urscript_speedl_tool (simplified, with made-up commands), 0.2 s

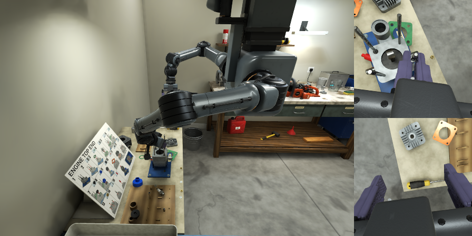R -42 470 1154, 0 96 -26, -100 0 1, 94. L -75 587 801, 37 71 60, 85 0 -52, 9. Base. Camera 772, 0 46 89, 100 0 0

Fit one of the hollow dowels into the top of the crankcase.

right: speedl(in_tool([0.000, 0.000, 0.000, 0.00, 0.00, 0.00]), a=5)
right: rq_move(0)
left: speedl(in_tool([-0.077, -0.001, 0.073, 0.00, 0.00, 0.00]), a=5)
left: rq_move(239)
set_base([0.000, 0.000, 0.00])
